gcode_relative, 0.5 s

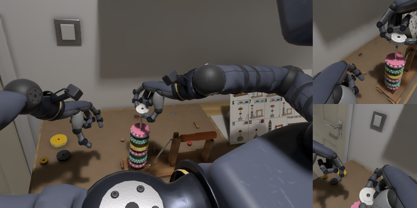R 442 98 264, 1 44 -90, 96 26 14, 17, tips 16 24 106, 17 68 108, 6 45 63, -10 43 56, -22 42 51. L 442 222 211, -23 -39 -89, -87 50 1, 44, tips 15 -6 121, 15 -87 122, 6 -43 74, -10 -40 66, -21 -39 59. Base. Camera -45 266 670, 74 -33 -58, -33 -94 11

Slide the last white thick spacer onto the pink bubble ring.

T1 G91 G1 X-1.1 Y-0.4 Z-21.8 A0.0 B0.0 C0.0 S2.3
T2 G91 G1 X0.0 Y0.0 Z0.0 A0.0 B0.0 C0.0 S45.1
